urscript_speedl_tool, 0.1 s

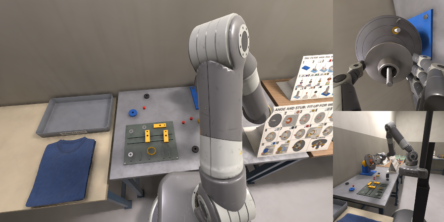R 314 594 598, -15 42 90, -29 85 -44, 122, tips 0 -73 176, 30 67 178, 0 73 178, -30 65 178. Base. Head 0 54. Camera 1695, 0 81 59, 100 0 0

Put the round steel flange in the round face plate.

speedl(in_tool([0.001, 0.002, 0.003, 0.00, 0.00, 0.00]), a=5)
rq_move(76)
set_thumb([0.000, 0.000, 0.000])
set_index([0.000, 0.000, 0.000])
set_middle([0.000, 0.000, 0.000])
set_ring([0.000, 0.000, 0.000])
set_base([0.000, 0.000, 0.00])
set_head([0.00, 0.00])
